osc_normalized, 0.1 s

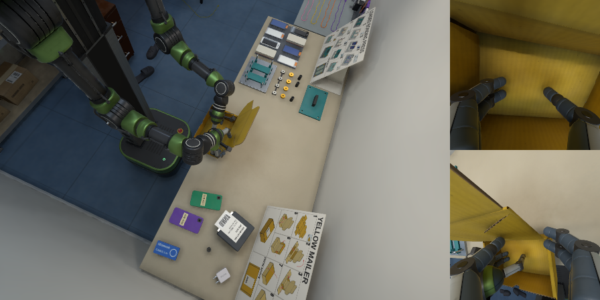R 599 -127 1002, 32 34 -89, -8 -92 -38, 62, tips 0 -42 146, 12 38 146, -12 38 146. L 512 -5 873, 3 -8 -100, 4 -100 9, 60, tips 0 39 145, 12 -38 147, -12 -38 146. Base. Camera 680 -490 1887, -7 36 -93, 92 39 8

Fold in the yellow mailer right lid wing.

[-0.053, -0.008, 0.008, 0.041, 0.011, 0.004, 0.02, 0.000, 0.010, 0.000, 0.000, 0.000, 0.000, 0.000, 0.000, 0.000, 0.000, 0.000, 0.000, 0.000, 0.000, 0.000, 0.03, 0.000, 0.000, 0.000, 0.000, 0.000, 0.000, 0.000, 0.000, 0.000, 0.000, 0.000, 0.000]
